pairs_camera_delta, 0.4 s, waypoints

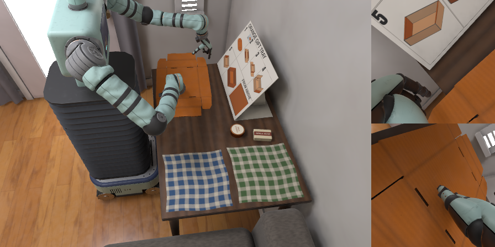R -14 -109 1397, 24 74 63, 5 -65 76, 25, tips 46 87 62, 22 121 81, 4 128 86. L 90 -384 1565, -40 60 69, -91 -16 -39, 61, tips 13 11 103, 13 -89 104, 5 -36 62. Base. Camera 1063, -1 -61 -79

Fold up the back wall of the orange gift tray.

R: position x=+13 y=+95 z=-72 rotation rx=-0.2 ry=-0.1 rz=+0.2 grip=+1 thumb thumb_x=+0 thumb_y=+0 thumb_z=+0 index index_x=+0 index_y=+0 index_z=+0 middle middle_x=+0 middle_y=+0 middle_z=+0 | L: position x=+0 y=+0 z=+0 grip=-1 thumb thumb_x=+0 thumb_y=+0 thumb_z=+1 index index_x=+0 index_y=+0 index_z=+0 middle middle_x=+0 middle_y=+0 middle_z=+0 | base forward=+0 left=+0 turn_left=+0.0
